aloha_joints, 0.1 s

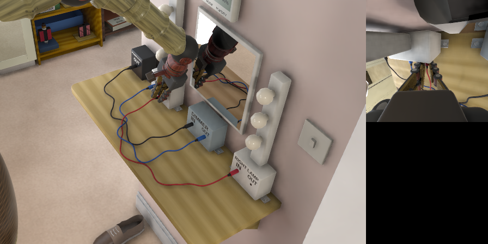R joints 20 50 23 63 33 48 -25, 743 -138 977, 14 38 -91, -29 -87 -40, 13. Torso joints 412. Base. Camera -221 -862 1990, 61 40 -68, 60 -80 8
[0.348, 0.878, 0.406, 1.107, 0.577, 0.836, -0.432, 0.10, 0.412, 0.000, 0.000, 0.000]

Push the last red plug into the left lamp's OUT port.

[0.347, 0.876, 0.407, 1.109, 0.580, 0.833, -0.434, 0.21, 0.412, 0.000, 0.000, 0.000]
